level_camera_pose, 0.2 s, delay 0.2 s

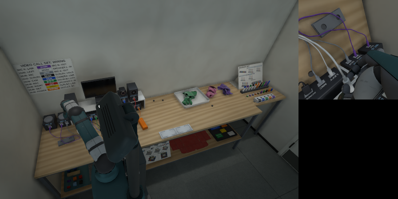R -658 1106 1023, 27 74 61, -81 52 -27, 4, tips 17 30 106, 19 54 108, 6 45 63. Base. Camera 1282, 2 66 75, 100 -3 0
R336777506527574561419552473004t500500500i500500500m500500500 B500500500

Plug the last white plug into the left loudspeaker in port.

R335777507527574561419552473001t500501499i501495497m500499501
